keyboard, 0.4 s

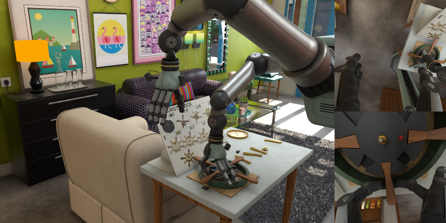R 188 603 1069, -5 99 -12, 71 -5 -70, 29, tips 0 -25 129, 23 99 132, 0 22 131, -23 99 133. L 10 290 933, 0 100 0, 56 0 83, 126, tips 0 76 145, 23 -74 147, 0 -74 147, -23 -74 147. Base. Camera 640, 0 29 96, 100 -1 0

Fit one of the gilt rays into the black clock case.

R> d3 r19 w4 q2 x1 thumb 0 2 0 index 0 1 -1 ring 0 1 -1
